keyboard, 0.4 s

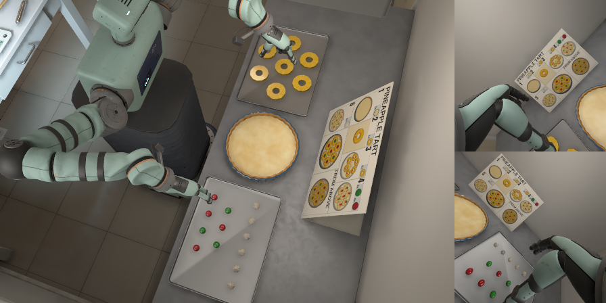R -193 1024 306, 0 100 0, 95 0 -32, 81, tips 13 -10 103, 20 89 104, 5 90 105. L 62 942 685, 0 100 0, -95 0 32, 60, tips 13 10 103, 13 -88 104, 5 -37 63. Base. Camera 1293, -9 92 39, 100 9 0

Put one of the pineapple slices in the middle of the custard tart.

L> a5 f41 w25 e1 x22 thumb 0 -17 1 index -1 16 1
